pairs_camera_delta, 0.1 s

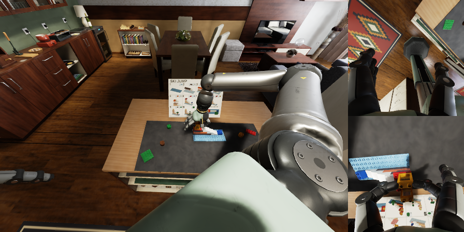R 150 65 739, -1 66 75, -100 -1 0, 25, tips 0 -23 128, 23 78 145, 0 20 130, -23 78 145. L -372 177 250, 0 67 74, 84 -40 36, 126, tips 0 76 145, 23 -74 147, 0 -74 147, -23 -74 147. Base. Head -33 48. Camera 722, 0 -67 -74

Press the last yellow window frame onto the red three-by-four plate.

R: position x=+0 y=+3 z=+4 rotation rx=-0.1 ry=+0.0 rz=+0.0 grip=-14 thumb thumb_x=+0 thumb_y=+17 thumb_z=-9 index index_x=+0 index_y=+0 index_z=+0 middle middle_x=+0 middle_y=-27 middle_z=-17 ring ring_x=+0 ring_y=+0 ring_z=+0 | L: position x=+0 y=+0 z=+0 | base forward=+0 left=+0 turn_left=+0.0 | head pan=+0.1 tilt=+0.0
